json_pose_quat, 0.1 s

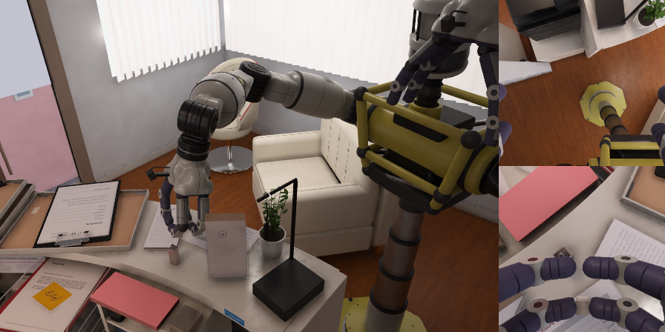R 927 -121 95, 25 -3 -97, -9 -100 0, 7, tips 29 -19 208, 29 14 206, -29 21 210, -29 -20 210. L 441 288 486, 14 0 -99, 0 -100 0, 202, tips 29 117 235, 29 -117 235, -29 -117 235, -29 117 235. Camera 1199 720 835, -44 -73 -53, -85 53 -2
{"right": {"position": [0.927, -0.121, 0.095], "rotation": [0.008, 0.991, -0.043, 0.129], "gripper": 0.007, "thumb": [0.029, -0.019, 0.208], "index": [0.029, 0.014, 0.206], "middle": [-0.029, 0.021, 0.210], "ring": [-0.029, -0.020, 0.210]}, "left": {"position": [0.441, 0.288, 0.486], "rotation": [0.002, 0.998, 0.000, 0.068], "gripper": 0.202, "thumb": [0.029, 0.117, 0.235], "index": [0.029, -0.117, 0.235], "middle": [-0.029, -0.117, 0.235], "ring": [-0.029, 0.117, 0.235]}}

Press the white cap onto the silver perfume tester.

{"right": {"position": [0.934, -0.117, 0.096], "rotation": [-0.007, 0.990, 0.052, 0.132], "middle": [-0.029, 0.014, 0.207], "ring": [-0.029, -0.012, 0.206]}}
